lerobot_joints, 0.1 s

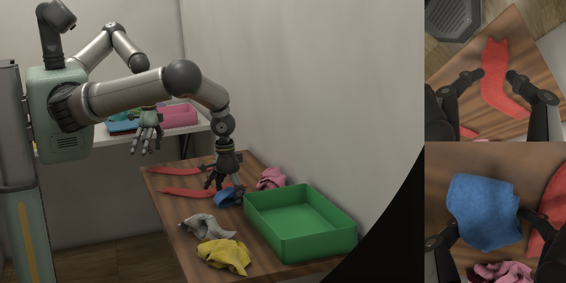R joints 110 41 -125 108 -65 8 51, 503 -235 17, 0 1 -100, -25 97 1, 77, tips 0 -47 145, 23 102 130, 0 47 146, -23 101 131. L joints 123 44 -120 140 -69 11 46, 362 194 93, 0 -1 -100, 72 70 -1, 30, tips 0 25 145, 23 -103 129, 0 -23 147, -23 -100 131. Torso joints 649. Base. Camera -3 -1859 686, 27 92 -27, 95 -30 -9
{"right_j1.pos": 109.5, "right_j2.pos": 40.7, "right_j3.pos": -124.5, "right_j4.pos": 108.2, "right_j5.pos": -64.9, "right_j6.pos": 7.5, "right_j7.pos": 50.6, "right_grip.pos": 61, "right_thumb_x.pos": 0.0, "right_thumb_y.pos": -47.2, "right_thumb_z.pos": 145.0, "right_index_x.pos": 23.0, "right_index_y.pos": 101.7, "right_index_z.pos": 129.9, "right_middle_x.pos": 0.0, "right_middle_y.pos": 47.4, "right_middle_z.pos": 146.3, "right_ring_x.pos": -23.0, "right_ring_y.pos": 100.6, "right_ring_z.pos": 131.1, "left_j1.pos": 122.8, "left_j2.pos": 44.4, "left_j3.pos": -119.6, "left_j4.pos": 140.1, "left_j5.pos": -68.7, "left_j6.pos": 10.5, "left_j7.pos": 45.7, "left_grip.pos": 24, "left_thumb_x.pos": 0.0, "left_thumb_y.pos": 24.9, "left_thumb_z.pos": 144.9, "left_index_x.pos": 23.0, "left_index_y.pos": -103.0, "left_index_z.pos": 128.7, "left_middle_x.pos": 0.0, "left_middle_y.pos": -23.3, "left_middle_z.pos": 146.8, "left_ring_x.pos": -23.0, "left_ring_y.pos": -100.3, "left_ring_z.pos": 131.3, "t1.pos": 649.3, "forward.pos": 0.0, "left.pos": 0.0, "turn_left.pos": 0.0}

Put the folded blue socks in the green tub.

{"right_j1.pos": 109.3, "right_j2.pos": 40.6, "right_j3.pos": -124.6, "right_j4.pos": 108.2, "right_j5.pos": -64.7, "right_j6.pos": 7.4, "right_j7.pos": 50.5, "right_grip.pos": 57, "right_thumb_x.pos": 0.0, "right_thumb_y.pos": -45.8, "right_thumb_z.pos": 144.9, "right_index_x.pos": 23.0, "right_index_y.pos": 102.3, "right_index_z.pos": 129.0, "right_middle_x.pos": 0.0, "right_middle_y.pos": 44.6, "right_middle_z.pos": 146.2, "right_ring_x.pos": -23.0, "right_ring_y.pos": 102.7, "right_ring_z.pos": 129.4, "left_j1.pos": 122.8, "left_j2.pos": 44.4, "left_j3.pos": -119.6, "left_j4.pos": 140.0, "left_j5.pos": -68.7, "left_j6.pos": 10.5, "left_j7.pos": 45.7, "left_grip.pos": 24, "left_thumb_x.pos": 0.0, "left_thumb_y.pos": 24.5, "left_thumb_z.pos": 144.9, "left_index_x.pos": 23.0, "left_index_y.pos": -102.2, "left_index_z.pos": 128.6, "left_middle_x.pos": 0.0, "left_middle_y.pos": -23.6, "left_middle_z.pos": 146.8, "left_ring_x.pos": -23.0, "left_ring_y.pos": -103.5, "left_ring_z.pos": 129.0, "t1.pos": 649.2, "forward.pos": 0.1, "left.pos": 0.1, "turn_left.pos": 0.0}
